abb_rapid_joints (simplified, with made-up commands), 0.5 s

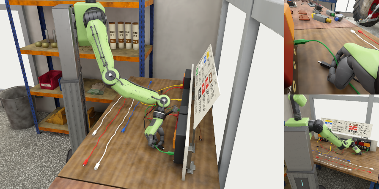R joints 8 40 58 -87 147, 332 -634 -5, 20 -36 -91, -88 -47 0, 0, tips 18 40 105, 19 56 106, 7 45 63, -10 42 56. Torso joints 773. Base. Camera 119 -1478 697, 14 89 -44, 99 -16 0
MoveAbsJ [8.3,40.5,58.5,-86.8,146.6], v10, fine, tool0;
g_MoveTo 0.0;
Set_thumb [17.9,40.1,104.7];
Set_index [19.4,55.8,106.3];
Set_middle [6.7,44.8,63.0];
Set_ring [-9.8,42.0,56.3];
Set_torso [772.9];
Set_base [0.0,0.0,0.0];

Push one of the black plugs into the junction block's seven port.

MoveAbsJ [1.8,39.9,70.0,-95.0,150.2], v100, fine, tool0;
Set_thumb [18.9,48.7,100.9];
Set_index [20.5,47.4,102.4];
Set_middle [6.7,44.3,63.3];
Set_ring [-9.8,42.4,56.0];
